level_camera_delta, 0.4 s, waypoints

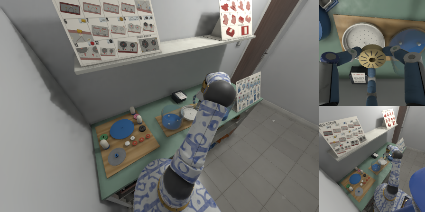R 299 569 604, -6 99 11, -100 -6 -1, 48, tips 0 -31 146, 27 16 146, -29 16 147. Base. Camera 1623, 0 69 73, 100 0 0

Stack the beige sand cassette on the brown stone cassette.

R565494508500500499485t500510497i488494496m514492496 B500500500
